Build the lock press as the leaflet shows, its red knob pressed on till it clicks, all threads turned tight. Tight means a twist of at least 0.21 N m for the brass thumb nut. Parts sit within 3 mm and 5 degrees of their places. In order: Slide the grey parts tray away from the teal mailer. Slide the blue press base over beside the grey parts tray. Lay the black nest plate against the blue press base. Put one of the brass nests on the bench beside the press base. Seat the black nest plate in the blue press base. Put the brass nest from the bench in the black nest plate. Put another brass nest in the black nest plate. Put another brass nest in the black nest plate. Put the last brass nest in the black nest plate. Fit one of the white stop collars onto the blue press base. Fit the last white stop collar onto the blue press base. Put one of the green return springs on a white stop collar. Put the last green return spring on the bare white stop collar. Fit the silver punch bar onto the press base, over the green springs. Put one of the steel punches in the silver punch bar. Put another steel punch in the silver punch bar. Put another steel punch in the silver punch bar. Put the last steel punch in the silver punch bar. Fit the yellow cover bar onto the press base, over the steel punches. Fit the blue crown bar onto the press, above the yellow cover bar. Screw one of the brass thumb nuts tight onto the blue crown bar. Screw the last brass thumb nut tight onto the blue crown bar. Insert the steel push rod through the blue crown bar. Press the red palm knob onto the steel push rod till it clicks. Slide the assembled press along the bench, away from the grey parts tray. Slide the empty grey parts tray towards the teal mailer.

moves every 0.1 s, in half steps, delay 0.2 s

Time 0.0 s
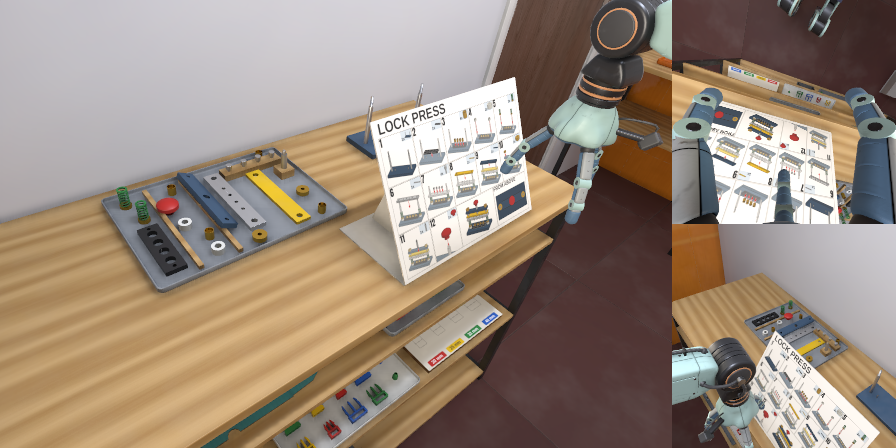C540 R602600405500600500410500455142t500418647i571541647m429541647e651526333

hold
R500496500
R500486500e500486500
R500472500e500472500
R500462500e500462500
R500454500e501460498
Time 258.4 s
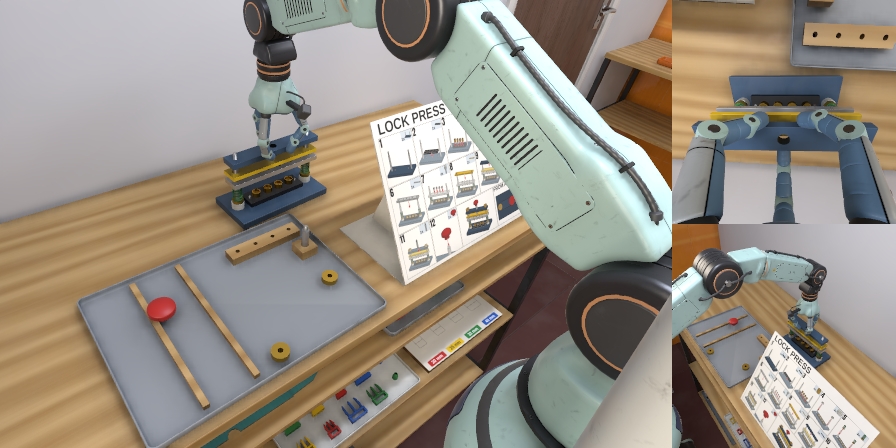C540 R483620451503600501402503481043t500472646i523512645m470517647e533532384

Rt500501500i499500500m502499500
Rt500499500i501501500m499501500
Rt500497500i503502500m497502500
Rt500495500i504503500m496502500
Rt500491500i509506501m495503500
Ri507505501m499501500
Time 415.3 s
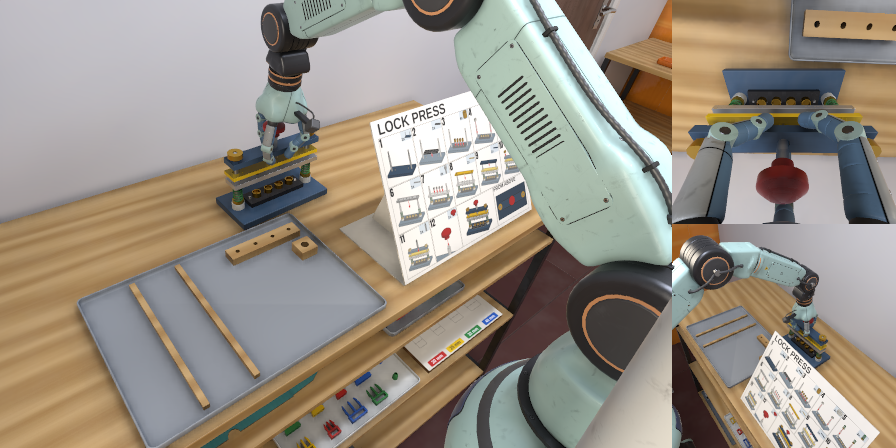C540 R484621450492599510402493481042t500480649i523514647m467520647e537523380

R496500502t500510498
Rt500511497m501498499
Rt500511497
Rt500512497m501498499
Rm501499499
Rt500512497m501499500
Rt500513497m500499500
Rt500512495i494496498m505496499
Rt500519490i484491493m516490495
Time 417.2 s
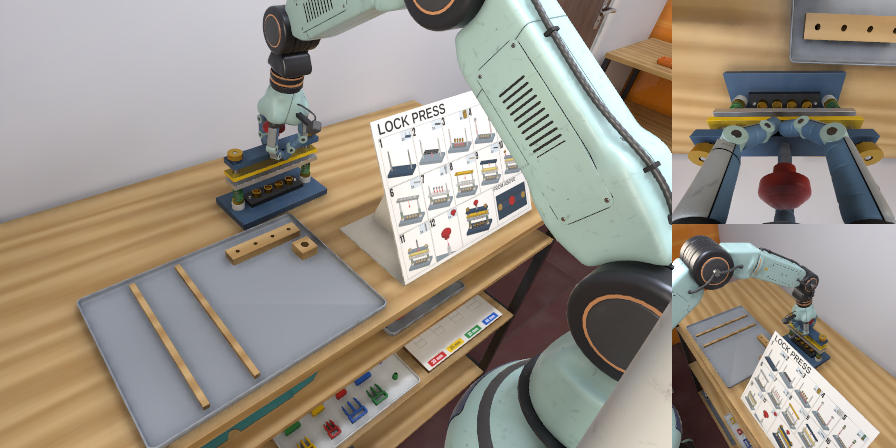C540 R485622450491599510402493482023t500489648i506499639m467522646e538523381

R525494538
R532494545
R535492545
R536494546t500517489m528473487
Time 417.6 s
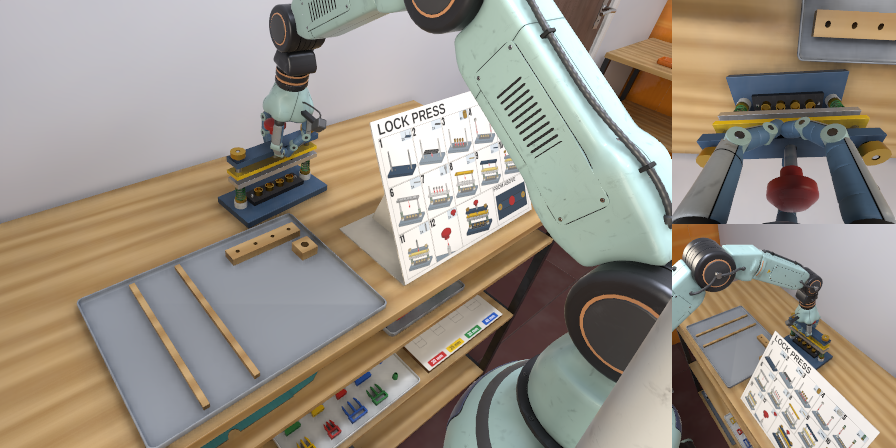C540 R488622454491599509402493481021t500494645i506502640m468529647e540524383

R535496545
R532496539
R523496529
hold
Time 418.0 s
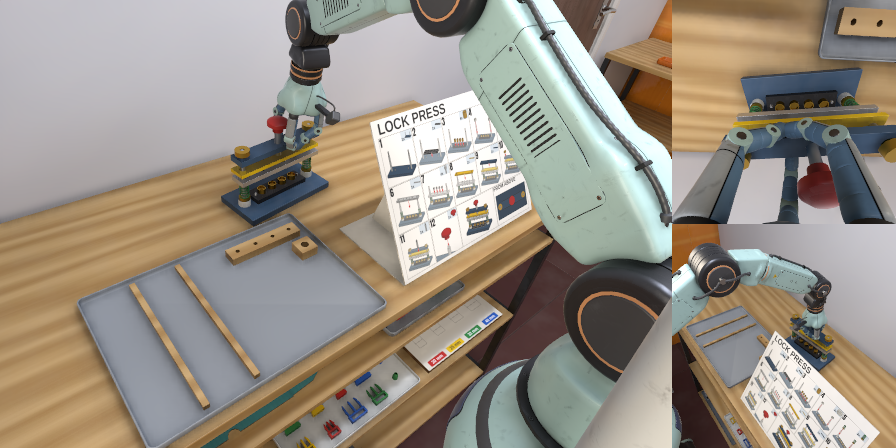C540 R494621461491599509402493480021t500497644i507504640m469531647e542526386

hold
R509496514
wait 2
R502496507t500521485i483490487m534466481
R497496503t500517489i486492490m531476487
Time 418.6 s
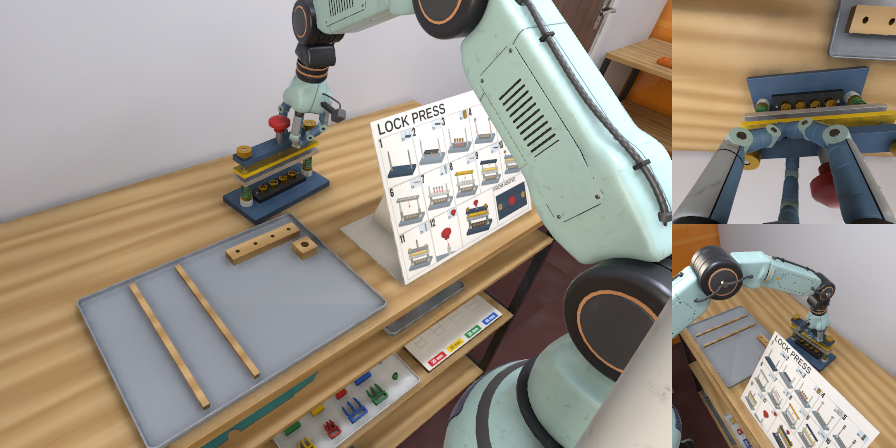C540 R495621462491599509402493480021t500497644i507504640m469532647e543527387

R497496503t500506497i495498497m510491498
Rt500499500i501501500m499501500
Rt500497500i503502501m497502500
Rt500496500i504503501m496503500
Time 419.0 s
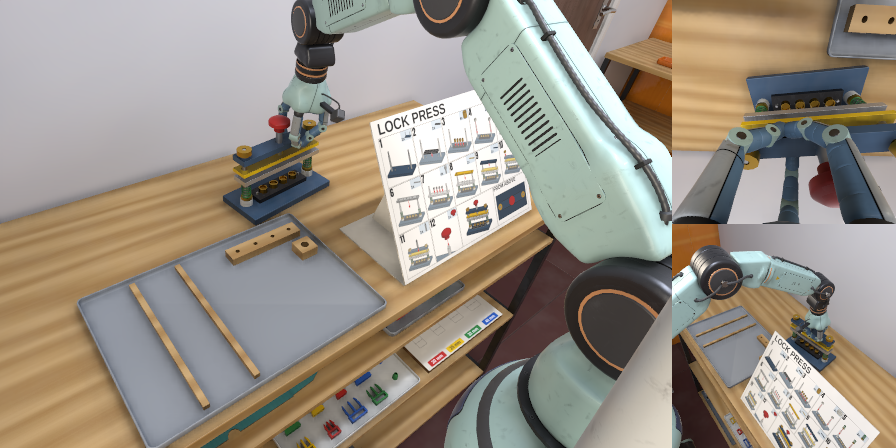C540 R495621462492599510402494481023t500496645i507504640m468532647e542526386

Rt500474500i517511504m485504499
Rt500456499i532519505m474505499
Rt500462499i531518504m478502499
Rt500479500i520511502m490498499
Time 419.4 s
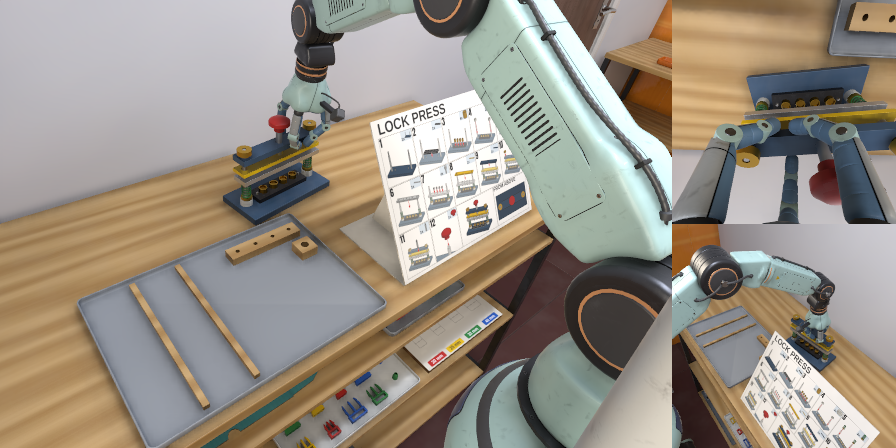C540 R495621462491599510402493481061t500470646i523514644m453536647e542526386

Rt500495502m501495500
Rm506494500
Rt500501501m507495500
Rm508495500
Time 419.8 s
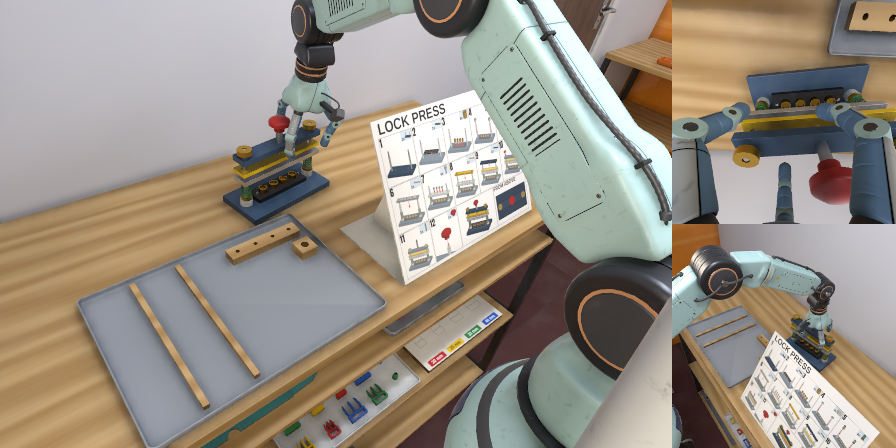C540 R495621462491599510402493481093t500450647i543524646m445532646e542526386

Rm508495500
Rm507496500
hold
hold
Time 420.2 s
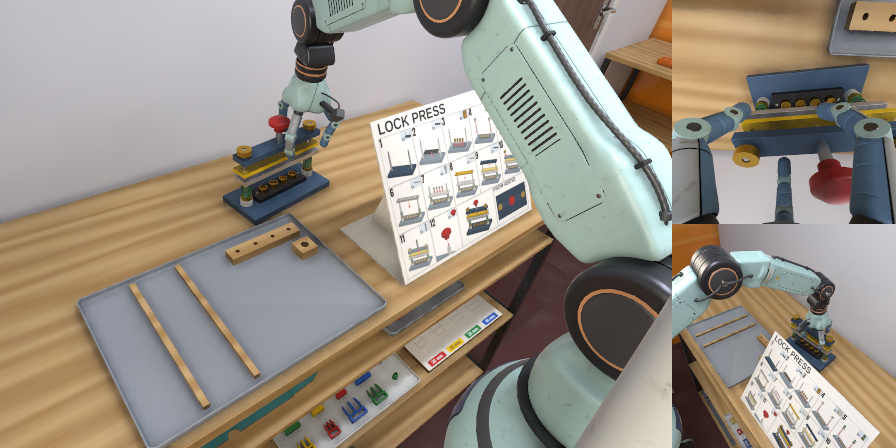C540 R495621462491599510402493481085t500450647i543525646m455527646e542526386

hold
R500482500t500497500i503502500m498501500
R500460500
R500436500
R499424499
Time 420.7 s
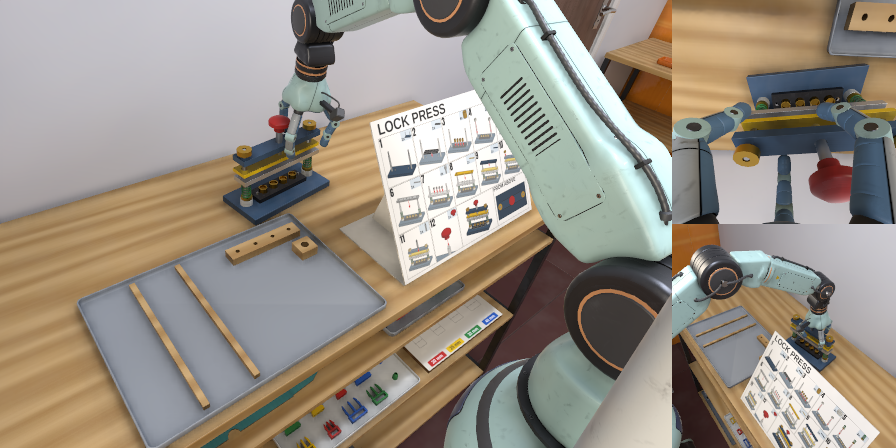C540 R495618462491599510402493481086t500449647i544525646m456526646e543524385

R491430492500502500500
R481452483499506499500
R464480468497512497500
R450506457496516496500
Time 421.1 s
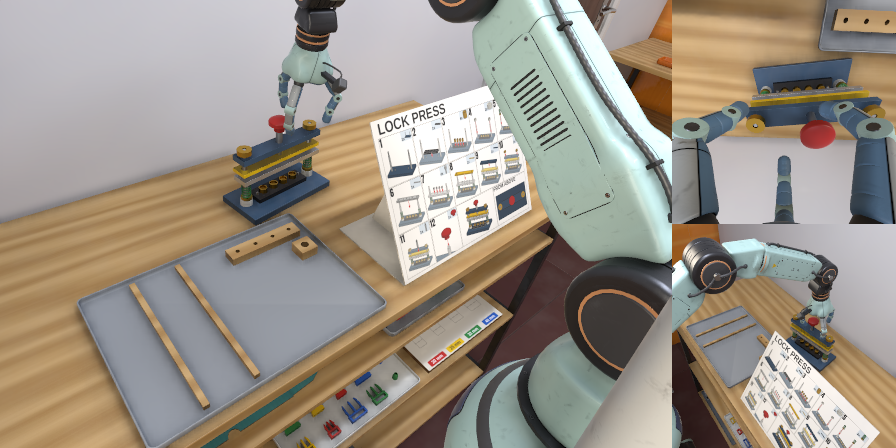C540 R494604461491599511402493482089t500447647i545526646m455527646e544520382

R439528448496518496500
R433544443496520496500
R430548440496522496500
R430548440496522496500
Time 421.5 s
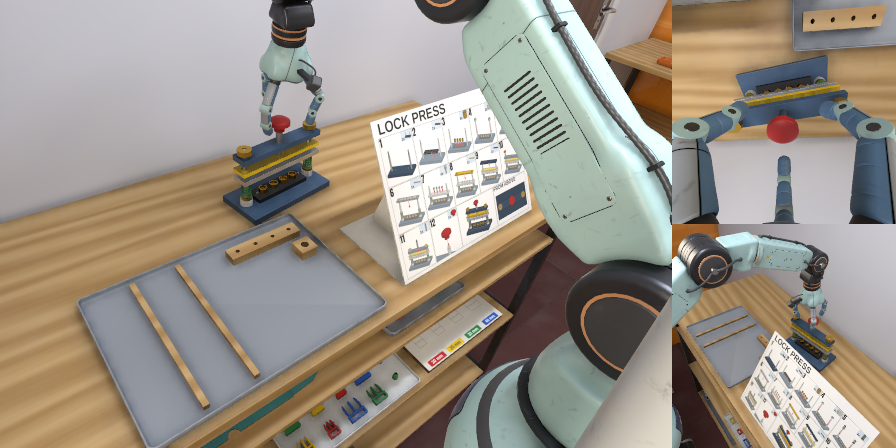C540 R482606451495600508400496495089t500447647i545526646m455526646e536522379

R432552441496522496500
R436556445496522496500
R441566449496520496500
R447576455497516497500
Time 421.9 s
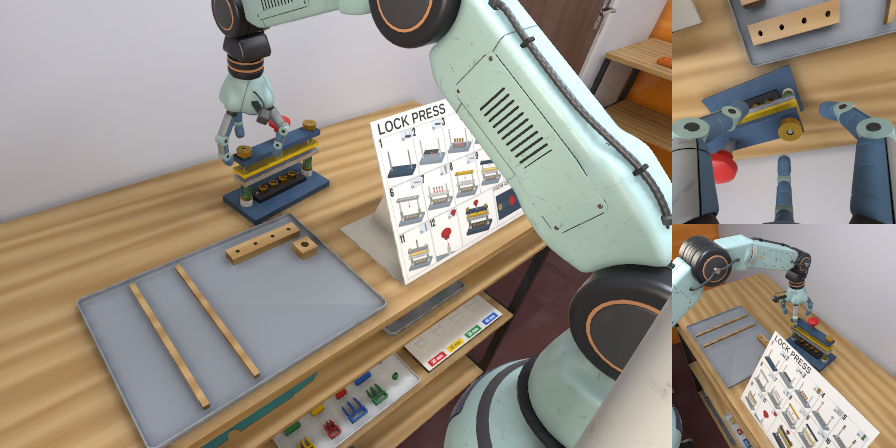C540 R468617438500600506401499512089t500447647i545526646m455526646e526530376

R462582468499510499500
R475582480499506499500
R490568491500504500500
R497550497
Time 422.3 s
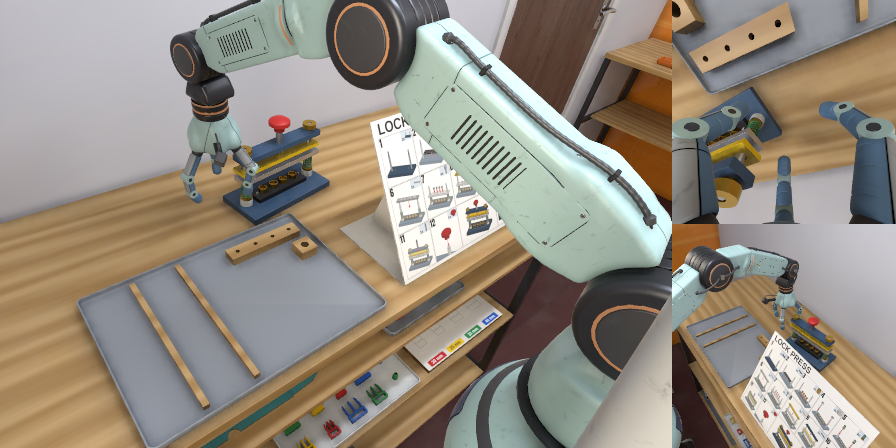C540 R458634429503600504403502522089t500447647i545526646m455527646e518542375

R500524500
hold
hold
hold
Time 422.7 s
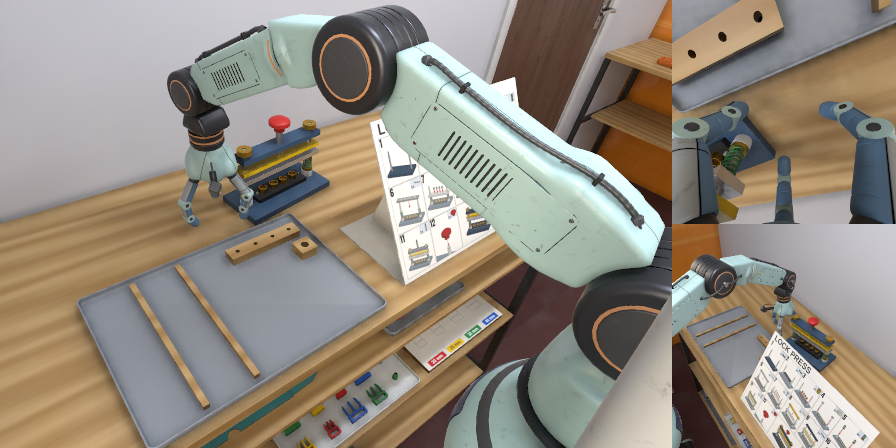C540 R457643428503600504403502524089t500447647i545526646m455527646e516545376

hold
R503512503
R504524504
R506528505
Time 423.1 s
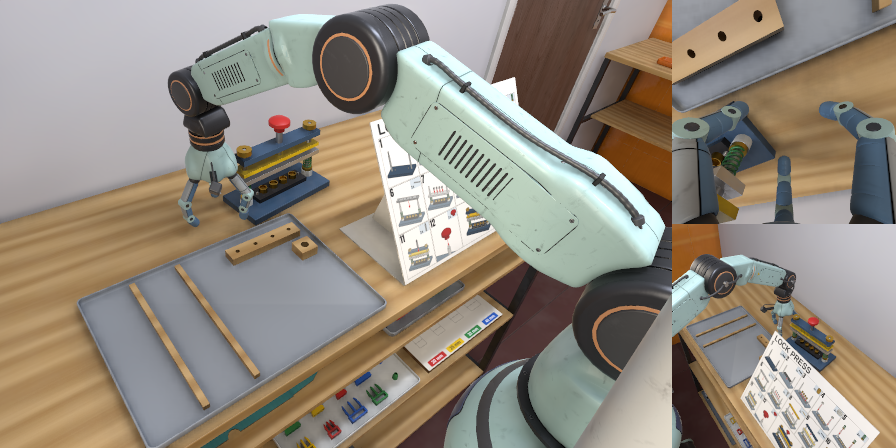C540 R457644429503600504403502523089t500447647i545526646m455527646e516545376

R507524507
R509516511
R511506512
R513500512
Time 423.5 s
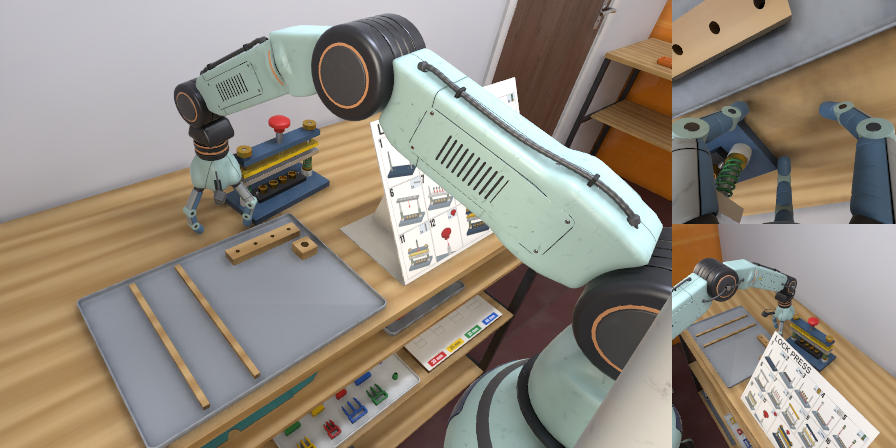C540 R458649430503600504403502523089t500447647i545526646m455527646e517548377

R515500513
R522500523
R531498531m498498500
R540498539t500497499
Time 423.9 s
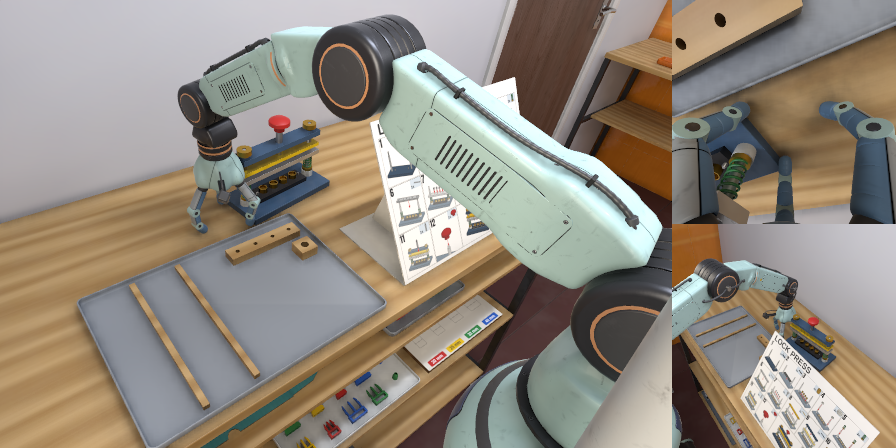C540 R460649431504600504403503524088t500449647i546526646m456529646e517548378

R543500545t500496500
R543500545t500495500m494497501
R543500542t500495500m493497501
R542500540t500494500i498499501m492497501
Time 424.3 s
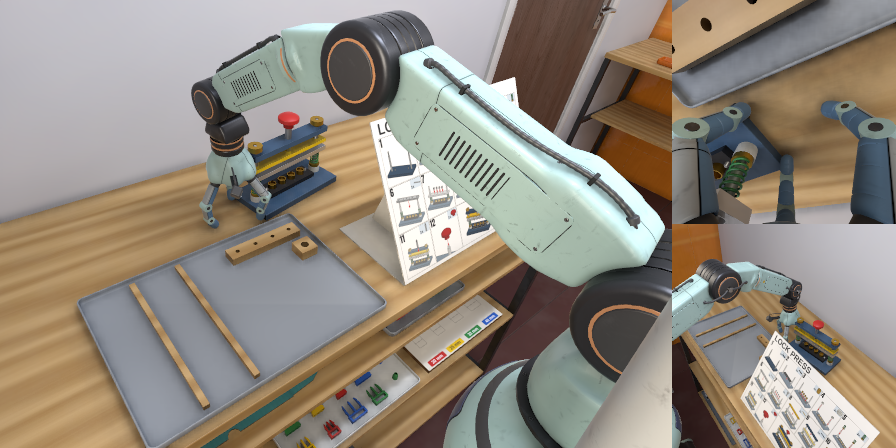C540 R465649437505600505403503524087t500450646i547527646m459529646e519547380

R540500539m491497500
R530500530t500494500i498499501m489497500
Rt500494500m488496500
Rt500494500i498498500m487496499
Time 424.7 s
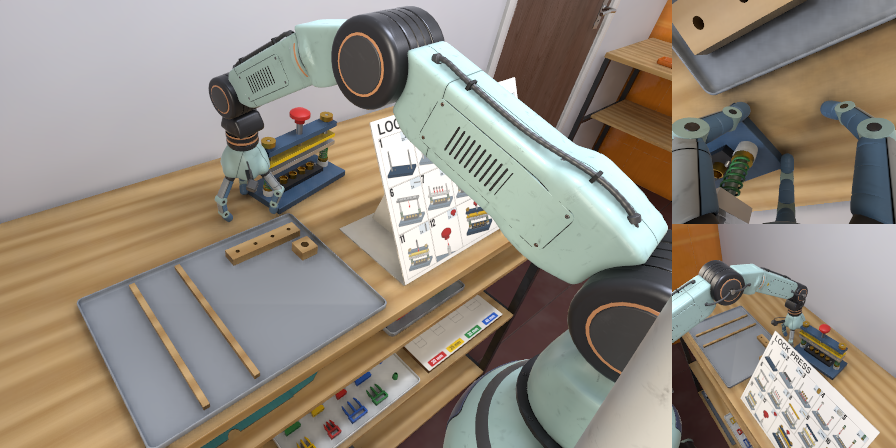C540 R471649442504600506403503523088t500449646i547527647m460528647e523546383

Rt500494500m487496499
Ri498498500m486496499
Ri499500500m485495499
Rt500494500i501501500m484495499
Rm483495499
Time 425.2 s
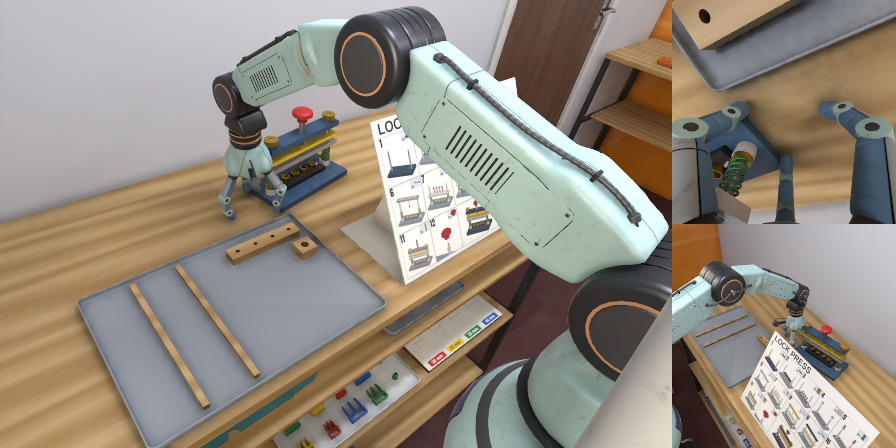C540 R471649443504600505403503522088t500447647i545526647m458527647e523546384

R513500512
R522502520m482495499
R534502531m482495498
R543502539m481494498
R550502546m480494498
R556502551m479493498
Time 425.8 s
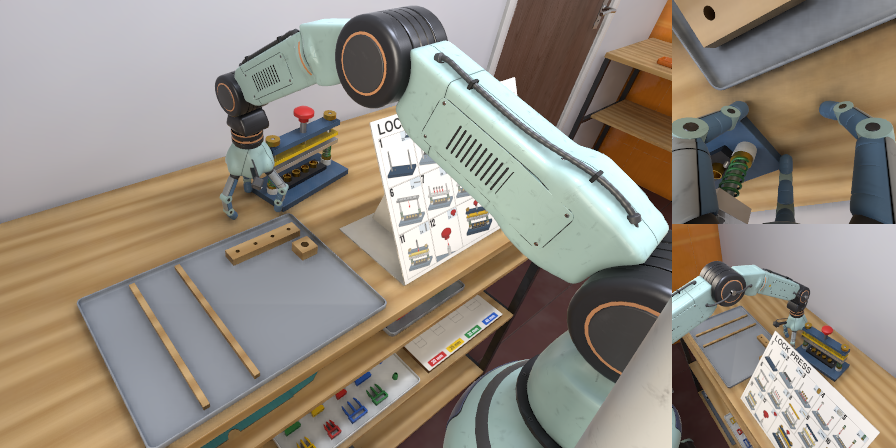C540 R473649444504600505403503522088t500447647i546526647m458528647e525546385

R559502554496504502500m479493498
R559502554m478493498
R559502554m477492498
R561502552497506503500
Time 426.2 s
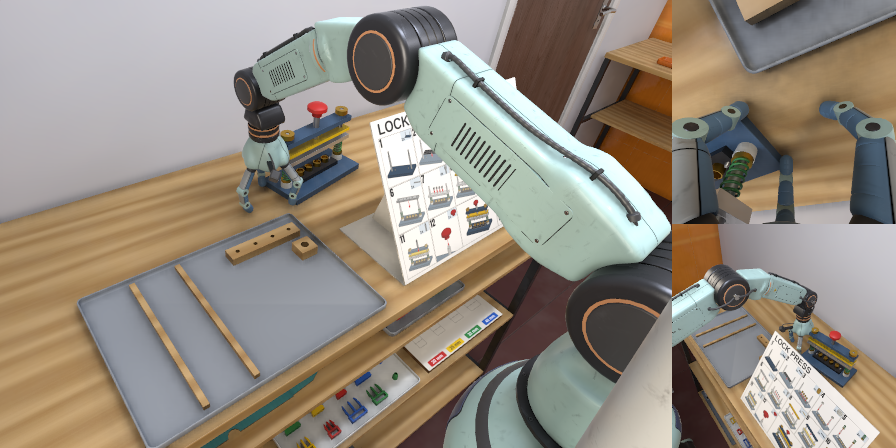C540 R481649452504600505403503522089t500447647i546526647m457528646e529548389

R561502552m477491498
R561504552m477491498
R558504552m476490498
R552504547497506500500
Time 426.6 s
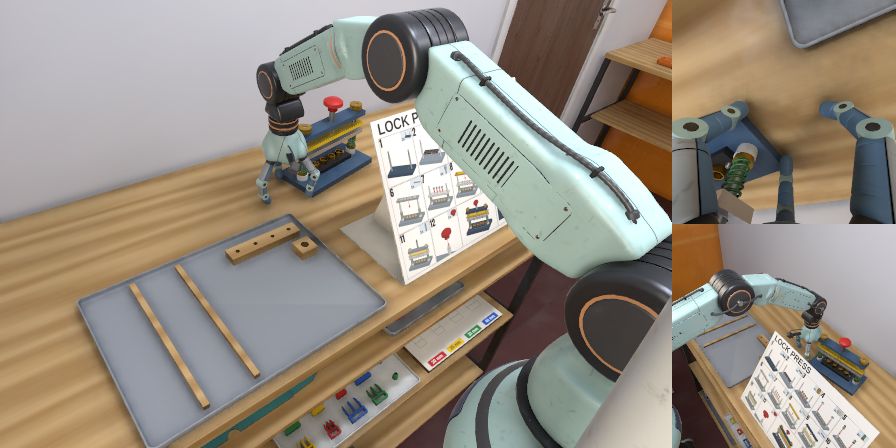C540 R490649460504600505403503522090t500447647i546526647m456529646e534549393

R546504539
R530504524m476488497
R515504511
R509504505t500497500i499499500m486491499
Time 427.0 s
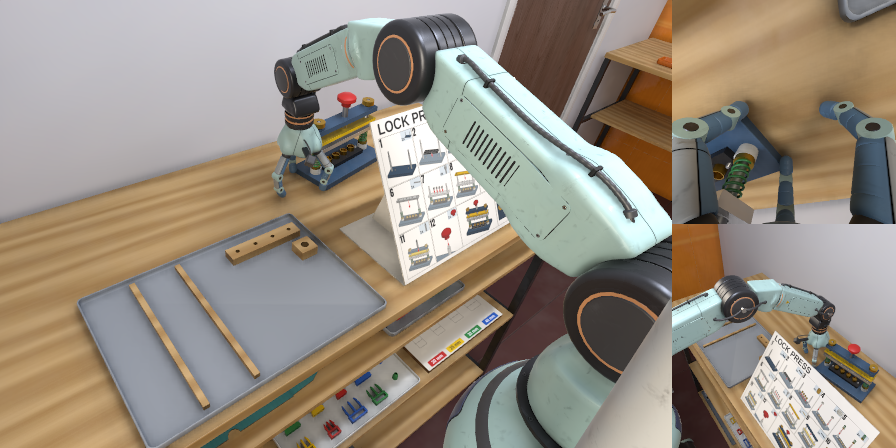C540 R497649466504600505403503523090t500447647i546526647m456529647e536550395

Rt500505500i494497500m502493500
R510504507t500512500i487493499m512491499
Rt500516498i482490497m518487497
Rt500510499i490494498m511490498
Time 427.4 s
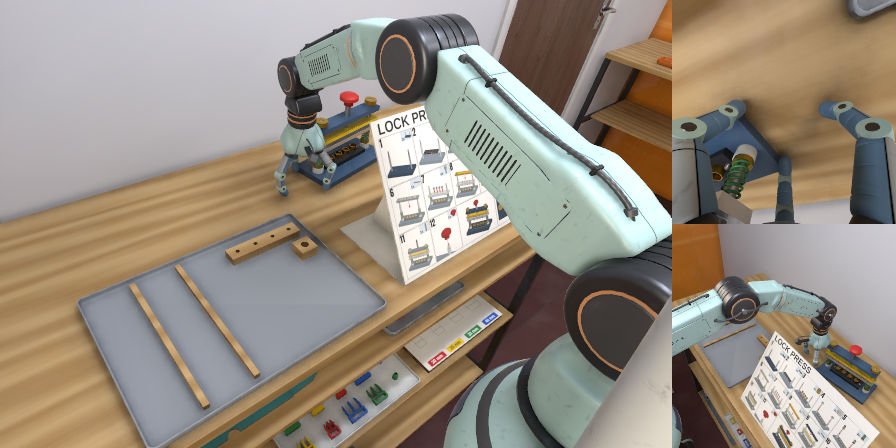C540 R497649466504600505403503523088t500447647i543525647m456529647e536550395

R506502503497504503500t500492501i511506501m490505501
Rt500489501
hold
Rt500497500i507504500m490505500
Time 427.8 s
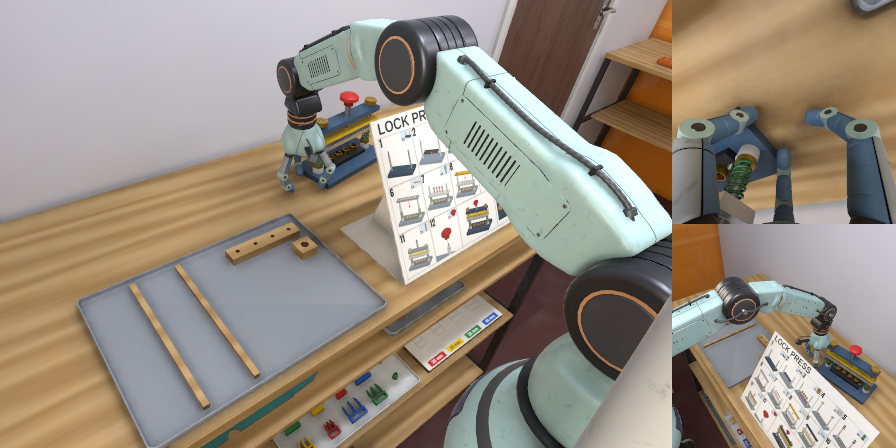C540 R497649466505600505403504525072t500453647i537521646m464521646e536551395

Ri505503500m489505500
Rm488505500
R500502503i503502500m487504500
R496502502m486504500
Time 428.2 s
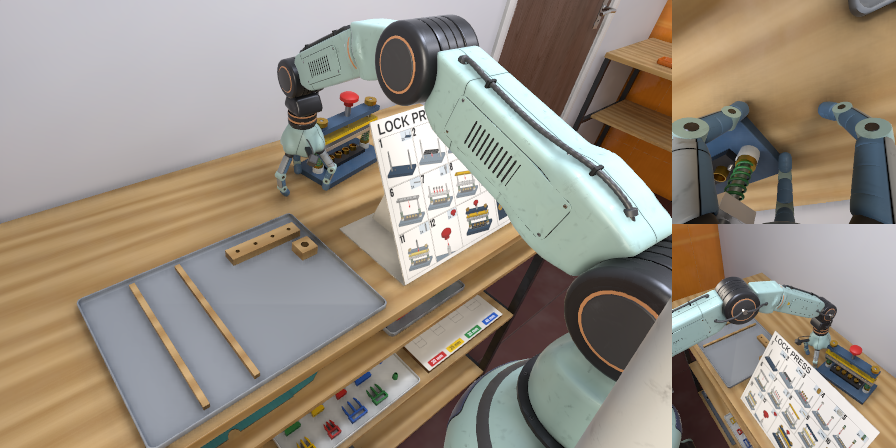C540 R497649466505600505403504525086t500447647i546526647m460525646e536551395

R492502500m486504500
R489502501m487504499
R490502502m488503499
Ri499500500
